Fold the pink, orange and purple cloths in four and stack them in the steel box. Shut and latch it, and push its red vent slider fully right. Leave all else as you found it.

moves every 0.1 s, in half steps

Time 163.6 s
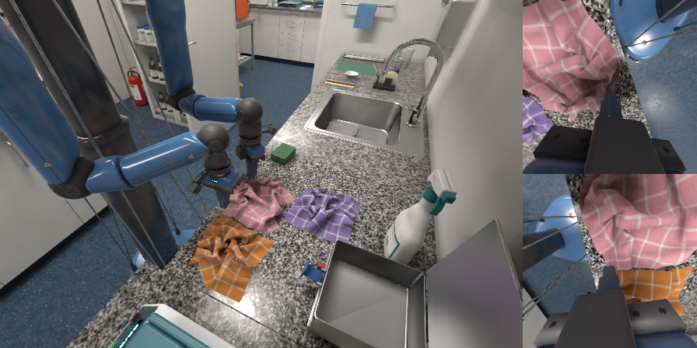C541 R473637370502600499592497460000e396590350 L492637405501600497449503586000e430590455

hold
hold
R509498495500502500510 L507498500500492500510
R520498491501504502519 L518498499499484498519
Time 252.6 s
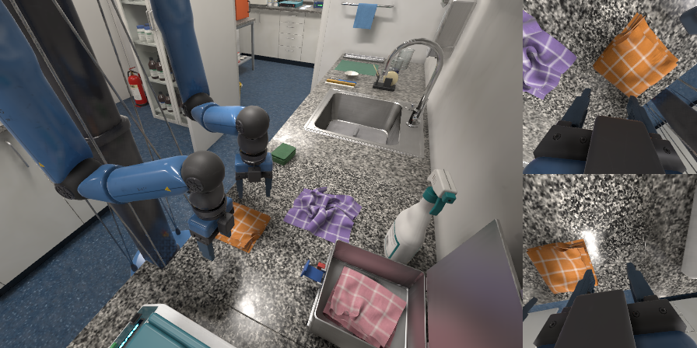C541 R475628332499600499455499411060e399590349 L496626374500600499400500500068e449588434

R533500557 L548488590500582496500
R528498548 L541490574500568496500
R520498535 L530494552501548495500
R508500518 L516496528501526497500
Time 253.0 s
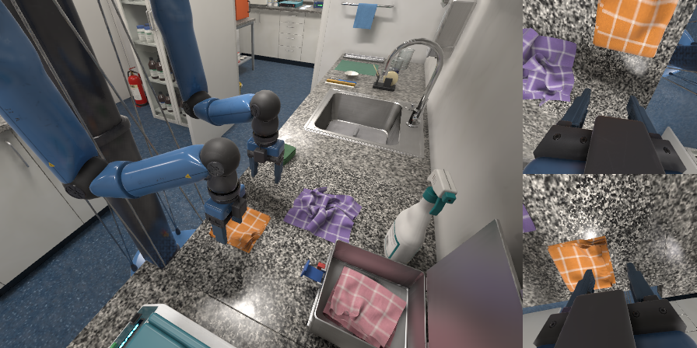C541 R480628342499600499455499411060e404590349 L504624389503600498410503544068e446589441

L504498507501508497503
R499500498
hold
hold
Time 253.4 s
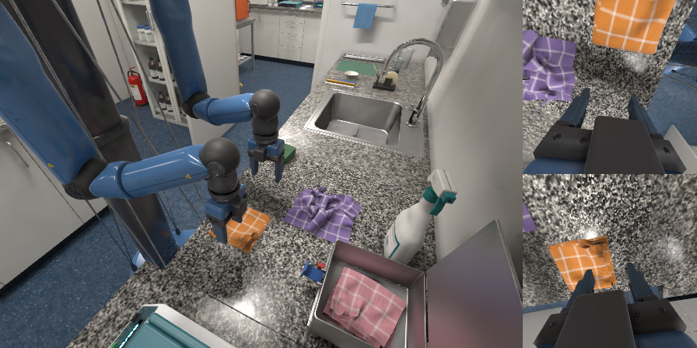C541 R480628341500600500455500411060e404590349 L504624389504600498411504545071e446590441

L501500502
hold
hold
hold
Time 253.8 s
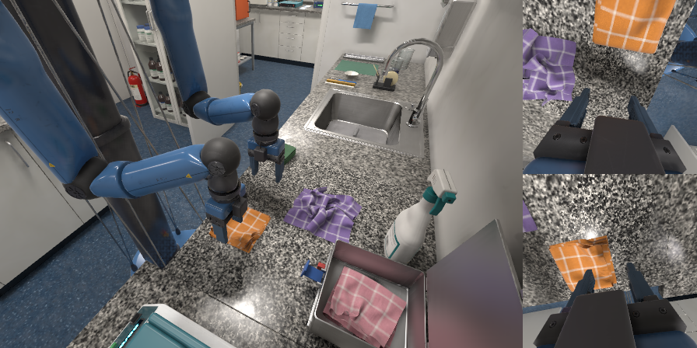C541 R480628342500600500455500411060e404590349 L504624389504600498411504545071e446590442

R502516503505500497493
R505534509509500495485
R503540510509500495500
R503538510507500496500
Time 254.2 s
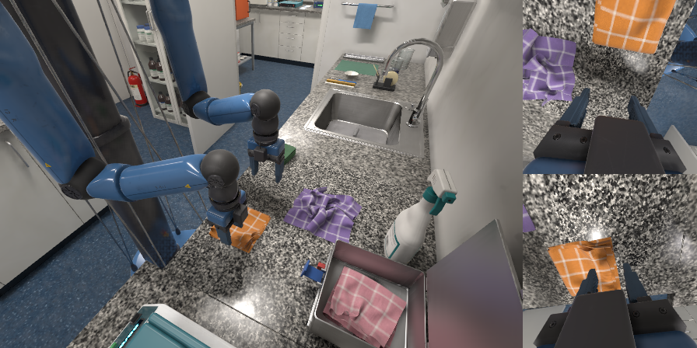C541 R481635343503600505455506411045e402590349 L504624389504600498411504545071e446590442

R501538506505500497500
R501538502
R500534500
R500528500500500500494
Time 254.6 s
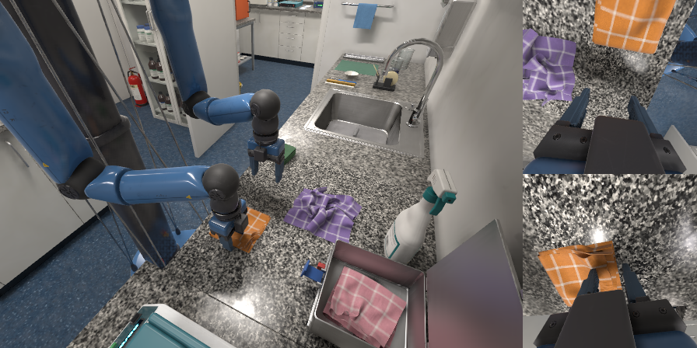C541 R481643344503600507455508411039e400590350 L504624389504600498411504545071e446590442

R501516502502500499500
R502506503502500499489
R503506505503498498500
R505506509505498497490
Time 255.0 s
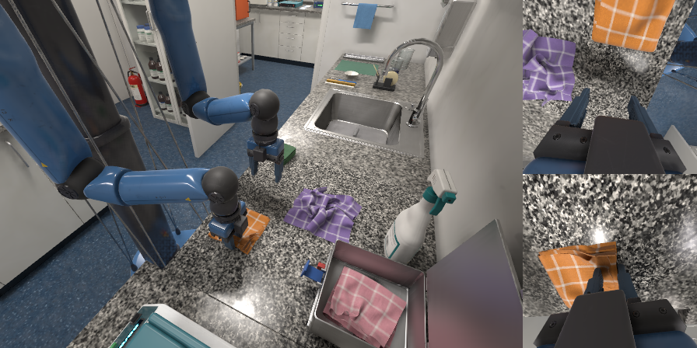C541 R481644344505600509455510411022e400590350 L504624389504600498411504545071e446589441

R506506510503500498490
R504506511503500501490
R504506511503500501490
R502506508502500499494
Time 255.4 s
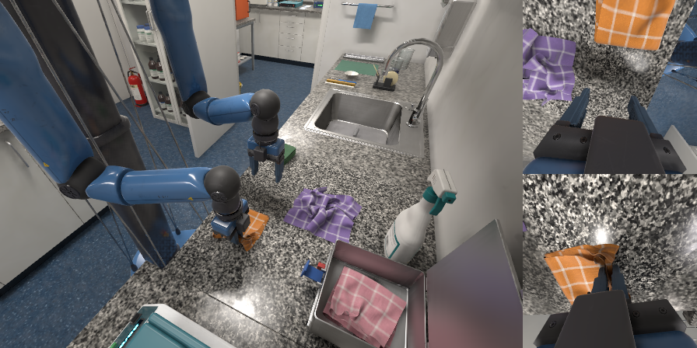C541 R483643346505599510455511411008e401590350 L504624389504600498411504545071e446590442

R501506506500500500494
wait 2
R499506503
hold
R499504503
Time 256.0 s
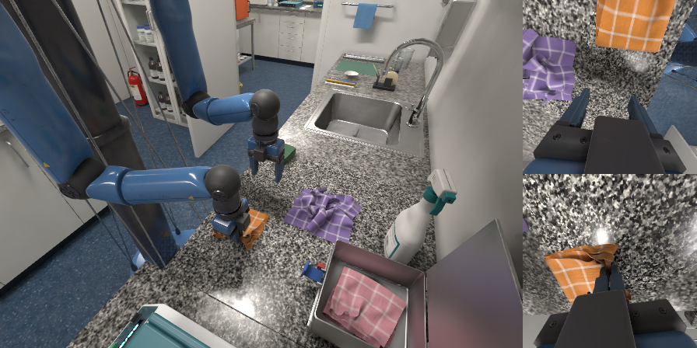C541 R483643347505599510455511411008e401590350 L504624389504600498411504545071e446590442

R502492508498500501500
R507476517495500503500
R512454525490500506500
R515440530488500507500
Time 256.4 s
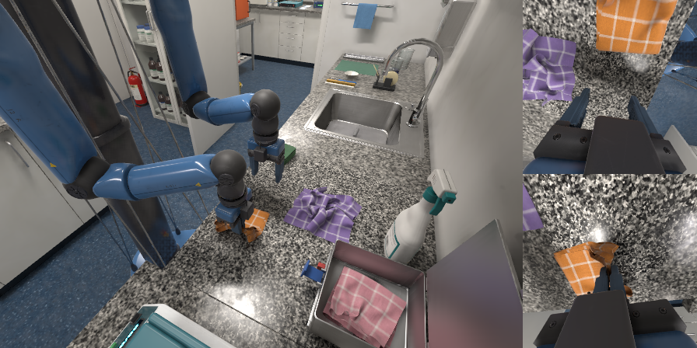C541 R485636351502600505455505411007e404590350 L504624389504600498411504545071e446590442

R513446527490500506500
R508462518493500504500
R503480510497500502500
R501494502
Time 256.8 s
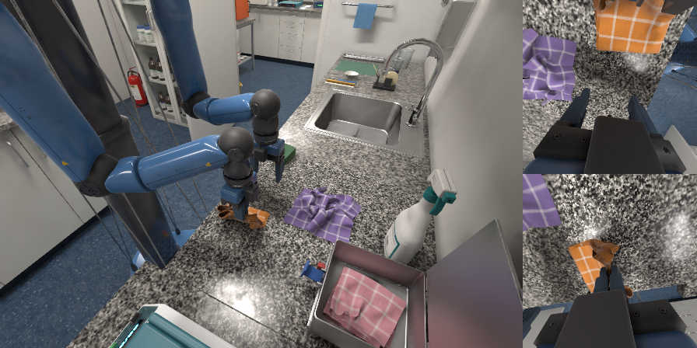C541 R487630354500600500455500411007e409590351 L504624389504600498411504545071e446590442

hold
R500500500
hold
R503490501498500497500
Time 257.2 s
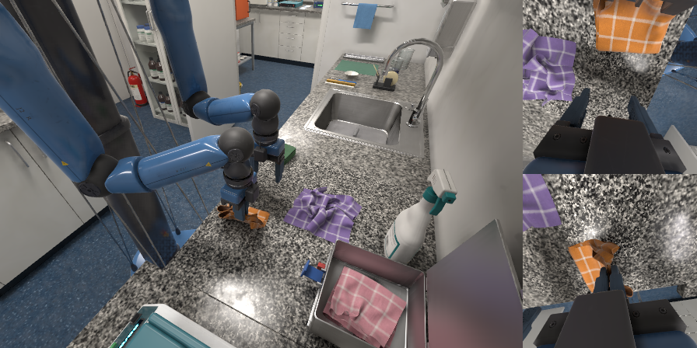C541 R487629354500600500455500411007e409589351 L504624389504600498411504545071e446590441

R515454503493498488500
R529418502490498478500
R539410491488498475500
R550418478486496476500
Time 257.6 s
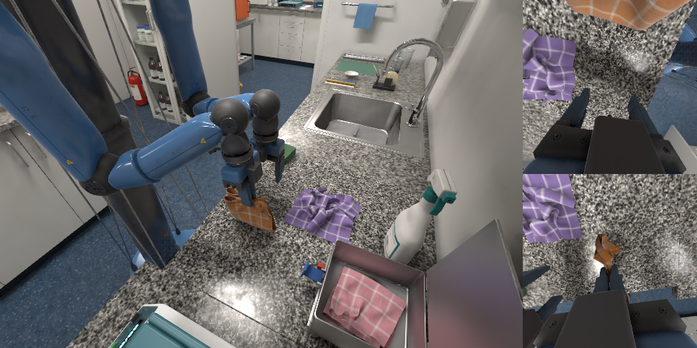C541 R494613353516598492456500410007e411589351 L504624389504600498411504545071e446590442

R557424467488496479500
R564428458490496483500
R564432456491494484500
R566436455492494486500
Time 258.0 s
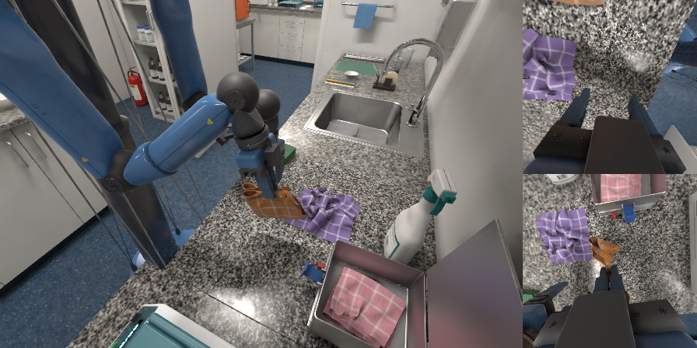C541 R508597344529595486460499408007e422587351 L504624389504600498411504545071e446590442

R570450453493496492500
R575466450498498501500
R582484446504498511500
R585496444508496518500
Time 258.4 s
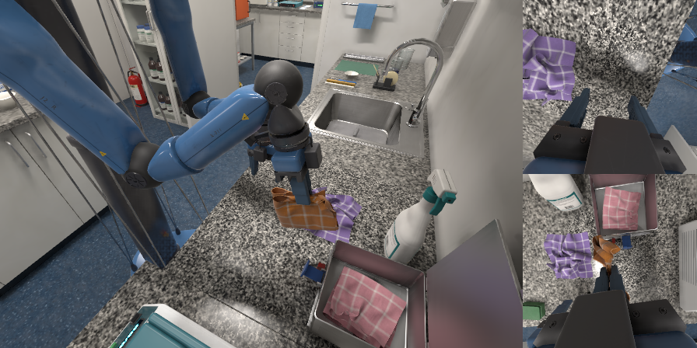C541 R525591332526596487462498407007e440579347 L504624389504600498411504545071e446590442

R583500445511496523500
R579500445512498525500
R568498454511498523500
R557498462509498520500
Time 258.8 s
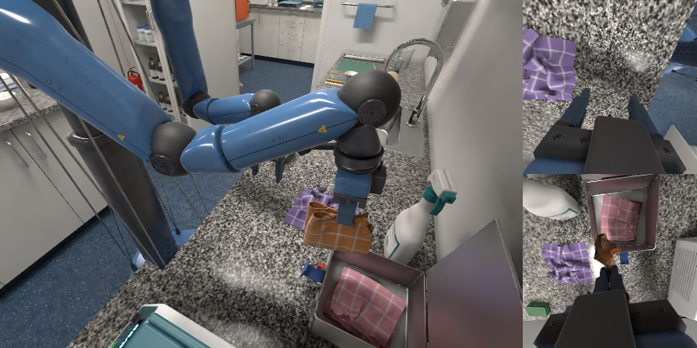C541 R541591321507600496464499407007e461562338 L504624389504600498411504545071e446590442

R550498466508498518500
R548500467505498513500
R547502470
R547504473
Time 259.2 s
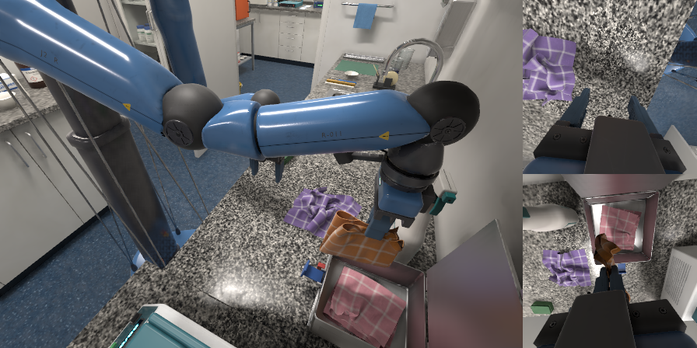C541 R552591314499600500465500406007e474543332 L504624389504600498411504545071e446590442

R546506476501498497500
R540526489497498490500
R535548505492498482500
R526568522489500481500
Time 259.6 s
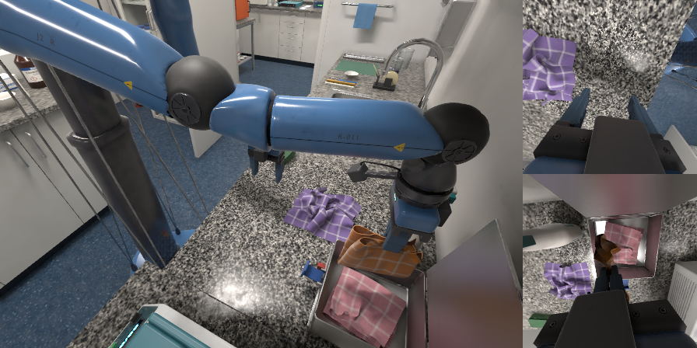C541 R560599312508600496466499406007e478534331 L504624389504600498411504545071e446590442

R520574526490500483500
R508574514493500483500
R499566494494500485500
R488556472495500491500
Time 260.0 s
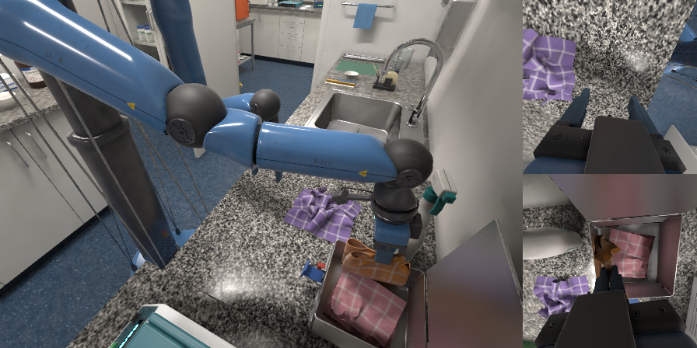C541 R561614313518598491466497406007e474544335 L504624389504600498411504545071e446590442

R481546455497500495500
R477544449499500494500
R477546449499500494500
R478548455497500495500
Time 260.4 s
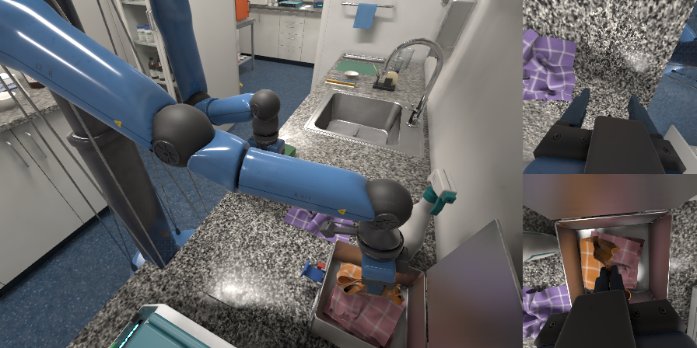C541 R557624302522597489465498406007e469550330 L504624389504600498411504545071e446590442

R481546460496498493500
R483542463495500491500
R485536467495500491510
R489524477
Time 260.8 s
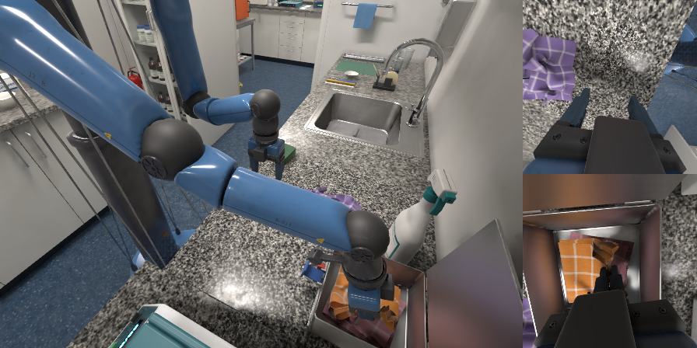C541 R553633294527595486466496406007e465555327 L504624389504600498411504545071e446590442

R493512488499500498523
R496504493
R497502495500500500532
R496496493501500502500
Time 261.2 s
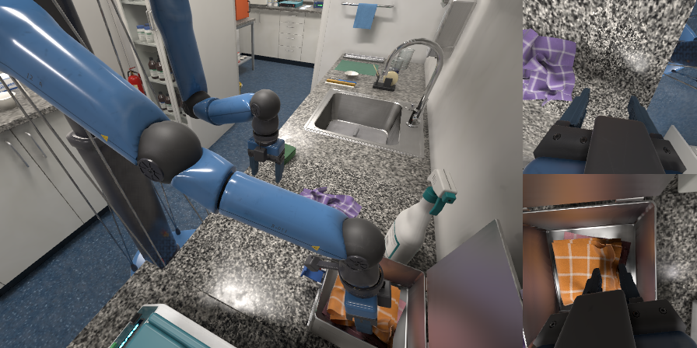C541 R552634293528595486466497406039e464555326 L504624389504600498411504545071e446590442

R494490490500500504511
R494478490501500506500
R495464491505500509503
R497440499507500512500
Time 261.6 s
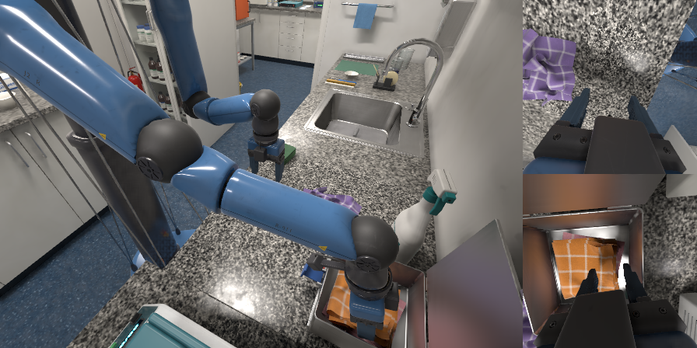C541 R551628291522597489466497406047e465553325 L504624389504600498411504545071e446590442

R502424508506500515503
R501430513507500517500
R500444512509500516500
R500470507506500510500
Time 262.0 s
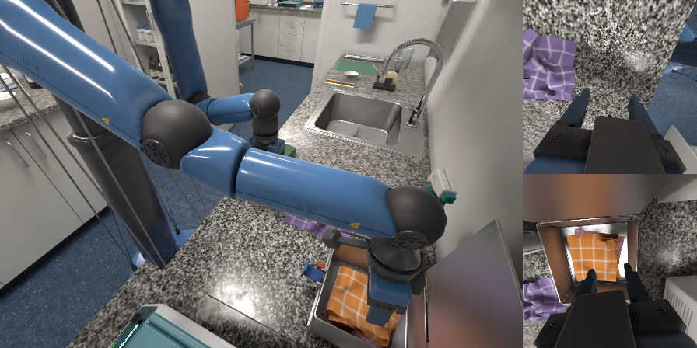C541 R552614293512599494466499406050e470546323 L504624389504600498411504545071e446590442

hold
hold
hold
R485498530498482501504 L515500503
